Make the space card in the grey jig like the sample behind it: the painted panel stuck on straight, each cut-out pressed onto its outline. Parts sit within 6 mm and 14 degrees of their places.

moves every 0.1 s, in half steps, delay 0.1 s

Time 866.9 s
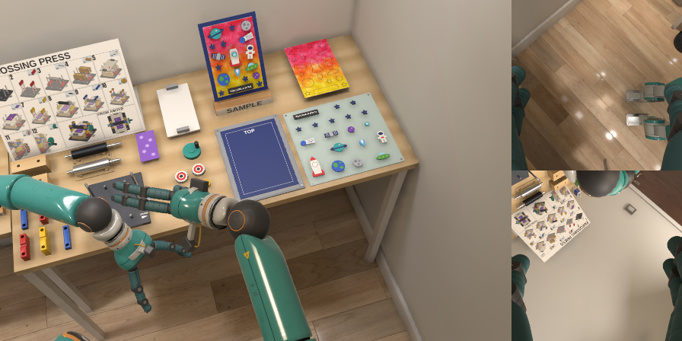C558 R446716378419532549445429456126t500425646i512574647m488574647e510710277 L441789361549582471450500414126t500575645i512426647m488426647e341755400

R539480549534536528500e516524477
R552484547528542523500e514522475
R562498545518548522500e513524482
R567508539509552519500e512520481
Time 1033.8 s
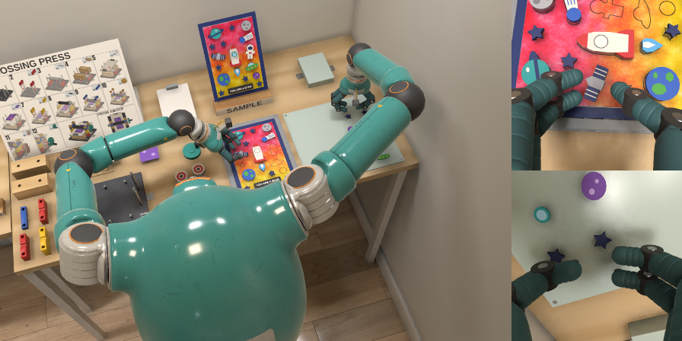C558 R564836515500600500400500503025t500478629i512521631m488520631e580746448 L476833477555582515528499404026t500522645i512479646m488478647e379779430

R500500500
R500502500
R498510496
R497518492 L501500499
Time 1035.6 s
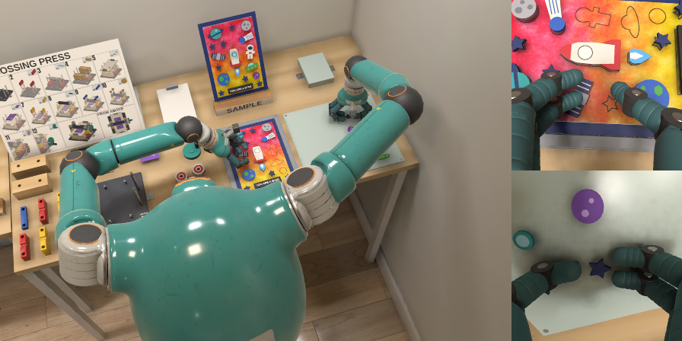C558 R563845512500600500400500503025t500478629i512521630m488520630e580749448 L481834474556581517528501404026t500522645i512479646m488479645e382781430

Rt500504501 Lm500499502
Rt500503501i500496501m500496501
Ri500496501m500496501
Rt500502500i500496500m500495500 Lm500498502
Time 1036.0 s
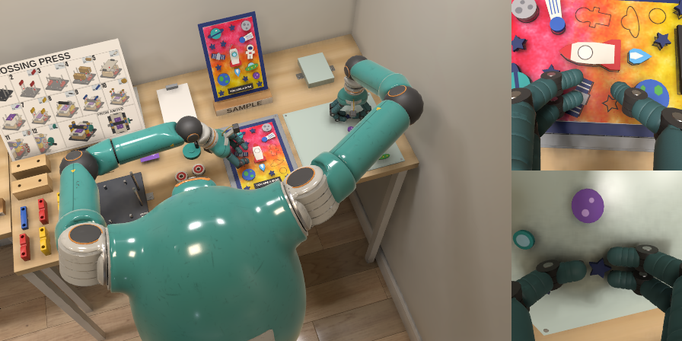C558 R563845512500600500400500503017t500483629i512516630m488516630e580749448 L481834474555581517528501404026t500522645i512479646m488479646e382780430

Rt500503500i500495500m500495500 Lm500498503
Rt500503500i500496500m500495500
Rt500503501i500496501m500500501
Rt500503501i500496501
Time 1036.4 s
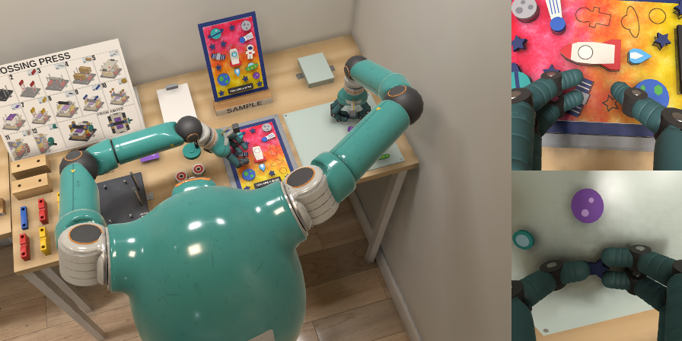C558 R563845512500600500400500503009t500486629i512511630m488511630e580749448 L481834474555582517528501404025t500522645i512479646m488480647e382780430

Rt500499500i500501500m500500501 Lm500497502
Rt500500499i500500499m500497499
Rt500502498i500499499m500496498 L501514499
R501502499m500497499e499492501 L501504499m500496502
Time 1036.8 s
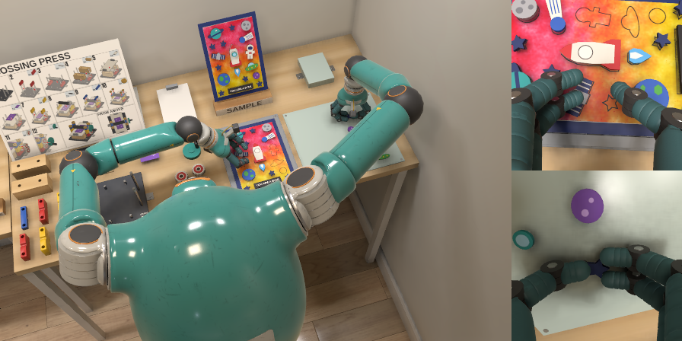C558 R563845512500600500400500503008t500486628i512511629m488510630e580749448 L481834474555582517528501404025t500522645i512479646m488480647e382780430

R501494499i500498500 L501494499
R501486501 L500484500
R501480501 L500476500
R499486499t500503499i500497499m500497499 L500482500m500501498
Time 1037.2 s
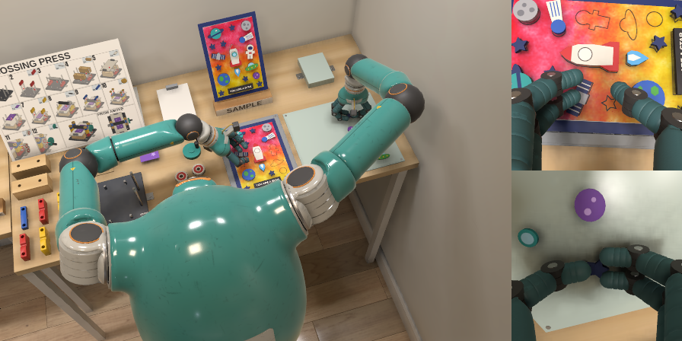C558 R563843512500600500400500503007t500486628i512510630m488510630e581748448 L481832474555582516528500404027t500522645i512479646m488476649e382780431

Lm500502498
L500502500
hold
Lm500501500
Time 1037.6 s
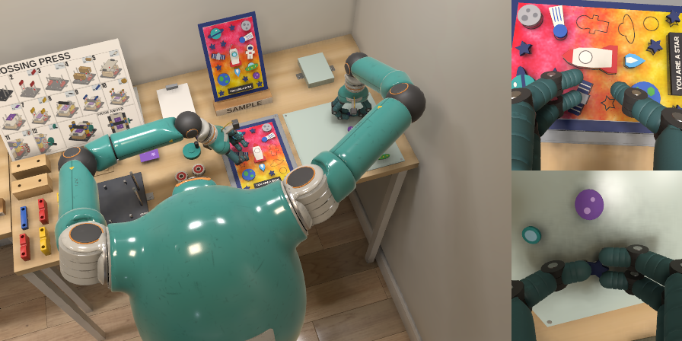C558 R563842512500600500400500503006t500487628i512510630m488509630e581747448 L481830474555582516528500404026t500522645i512479646m488478647e382778431

hold
hold
R500504500
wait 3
R493480496 L480498498
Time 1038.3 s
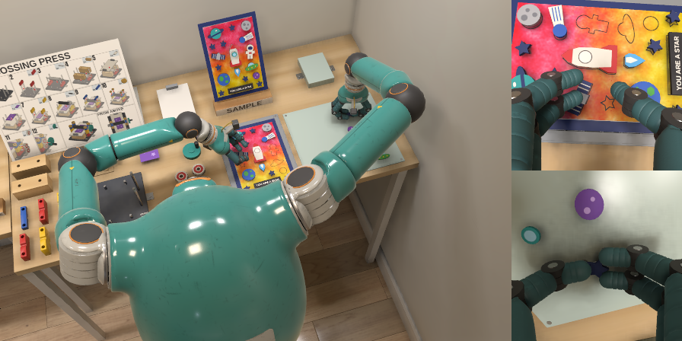C558 R563842512500600500400500503006t500487629i512510630m488509630e581747448 L481830474555582516528500404026t500522645i512479646m488479647e381778431

R480458492501498499500t500503499 L459494498
R453452487501496499500 L436490496
R427462479500494500500 L423488495
R410478477499494501500t500502499 L415486496
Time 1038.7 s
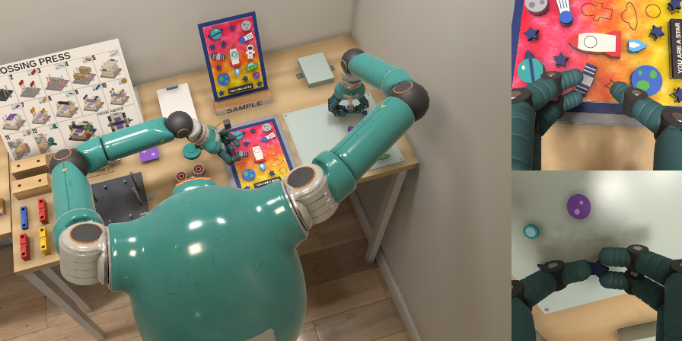C558 R558835510500600501400500501006t500487629i512510630m488509630e582743446 L473829473555582516528500404026t500522645i512479646m488479647e375777429

R404494475499494501500e480492519 L415486496
R401502472497494500500 L418488495
R400500474500494500500 L419488497
R401502475500494500500m500498500 L436492496
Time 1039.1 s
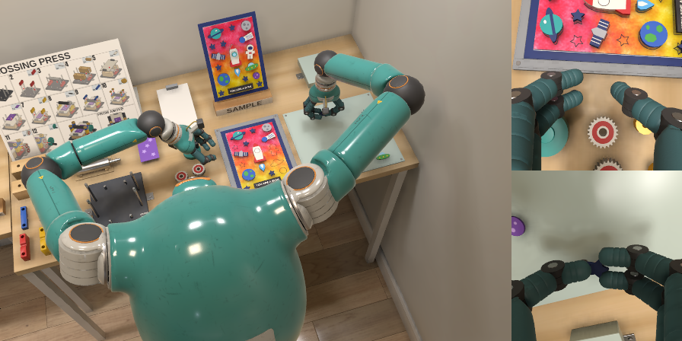C558 R538832505500600500400500497006t500486629i512510630m488509630e578741450 L455826472555582516528500404026t500522645i512479646m488479647e361774421

R402502474500494500500 L456494498
R402502474499494501500 L479496500
R401502475499492501500e452506535
R401502475499492501500e445504537
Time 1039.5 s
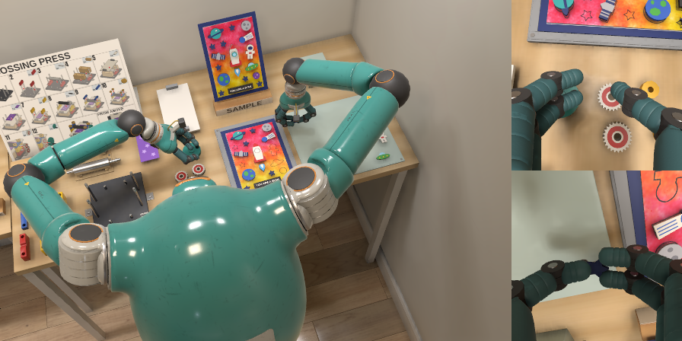C558 R517832499500600500400500492007t500486629i512510630m488509631e571743456 L445824472556582516528500404026t500522645i512479646m488479647e354772416

R402502474500494500500
R402508474500494500500
R402508474500494500500
R402512474500494500500
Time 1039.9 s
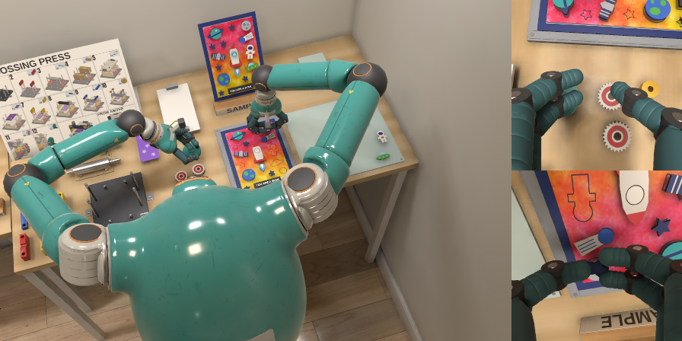C558 R496833493500600500401501487006t500486629i512510630m488509631e559745464 L445824472555582515528499404026t500522645i512479646m488479647e354772416

R404512475500494500500e426514528
R424508480
R448504485499498501500
R476504494
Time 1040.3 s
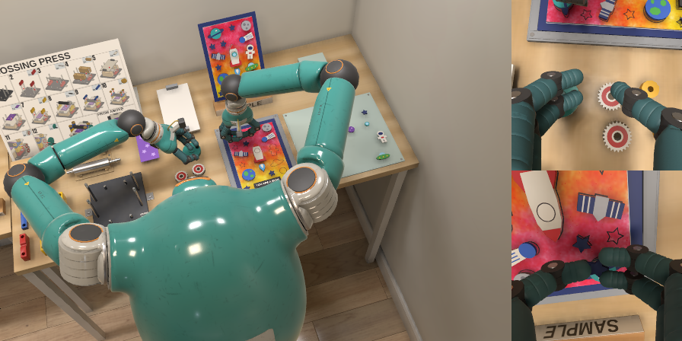C558 R477835488501600500401501483006t500486629i512510630m488509631e544748470 L445824472555582515528499404026t500522645i512479646m488479647e354772416

R493502499
hold
hold
hold
R500508494503498494500
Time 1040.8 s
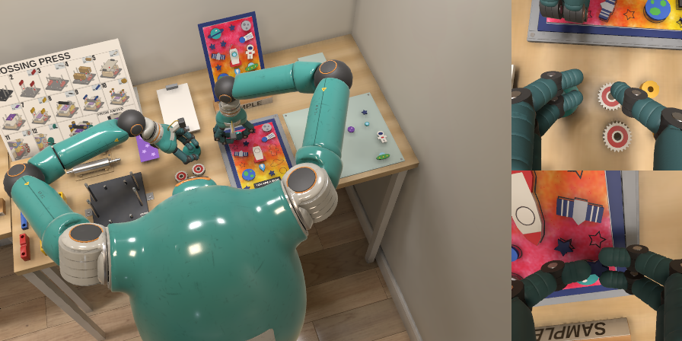C558 R474835487500600500402500483006t500486629i512510630m488509631e542749470 L445824472555582516528499404026t500522645i512479646m488479647e354772416

R500514492502496489500
R498518490502496486500
R498516490502498486500m500497498
R499516489502498486500
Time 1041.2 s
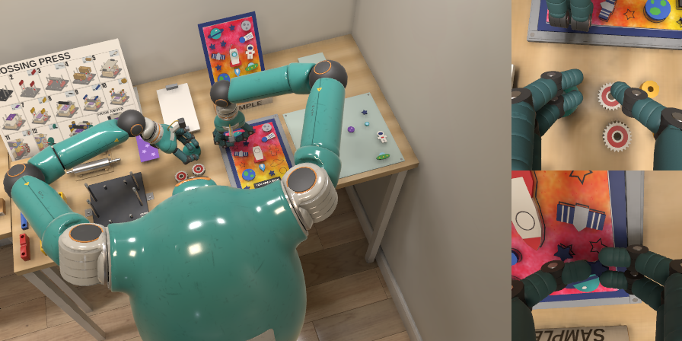C558 R474838486507600501402507481006t500486629i512510630m488509631e538750471 L445824472555582515528499404026t500522645i512479646m488479647e354772416

R501516490504498487500
R500514494502498491500
R499508499
R500504500
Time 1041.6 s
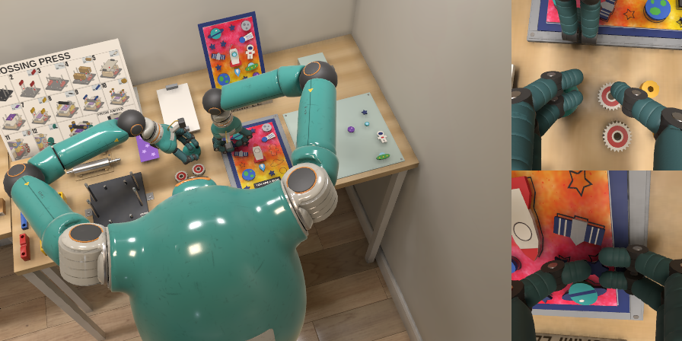C558 R474841484516599503403516480006t500486629i512510630m488509630e532752472 L445824472555582515528499404026t500522645i512479646m488479647e354772416

hold
hold
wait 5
Rt500501500i500499500m500499500
Rt500501500i500499500m500499500
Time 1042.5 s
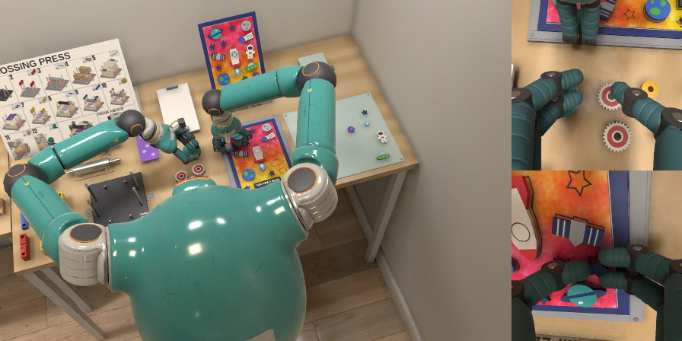C558 R474841484516599503403516479006t500486629i512510630m488509630e532752472 L445824472555582515528499404026t500522645i512479646m488479647e354772416

Rt500498500i500502500m500502500
Rt500497500i500503500m500503500
Rt500496500i500504500m500504500
Rt500496500i500505500m500505500
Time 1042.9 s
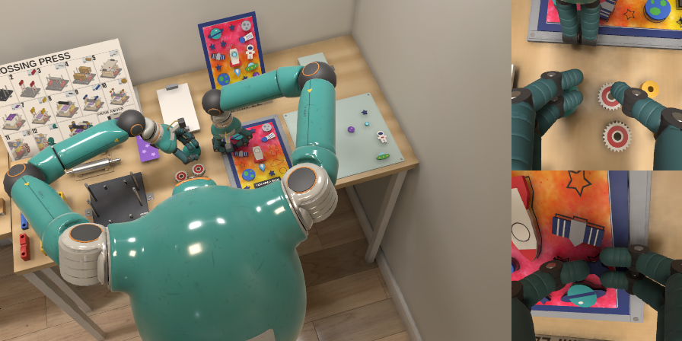C558 R474841484516599503403516479010t500485629i512511630m488511630e532752472 L445824472555582515528499404026t500522645i512479646m488479647e354772416

Rt500498500m500505500
Ri500503500
hold
hold
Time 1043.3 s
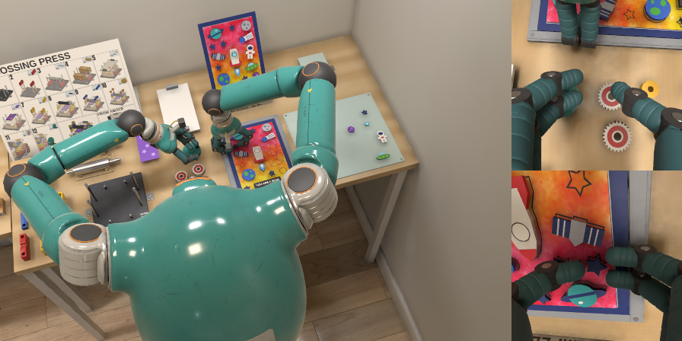C558 R474841484516599503403516479018t500481629i512516630m488516631e532752472 L445824472555582515528499404026t500522645i512479646m488479647e354772416

R500494500m500501500
R500482500
R507470504
R523462507499502501500
